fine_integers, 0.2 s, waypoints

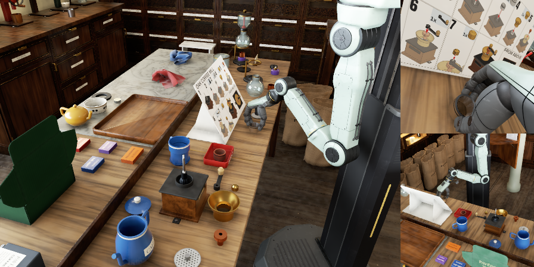R 270 -326 43, 0 0 -100, 53 -85 0, 43, tips 20 25 149, 31 87 150, 8 86 150, -13 48 73. Base. Camera 697 994 817, -11 -85 -52, -99 13 0
27045,-32595,4281,30153,8711,32,4280,1988,2496,14853,3075,8725,15008,773,8648,14996,-1336,4834,7292,0,0,0

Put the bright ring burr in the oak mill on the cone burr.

27060,-32631,4424,30154,8713,33,2840,2067,3939,14578,2975,7954,14870,773,7878,14773,-1337,4944,7017,-17,0,7
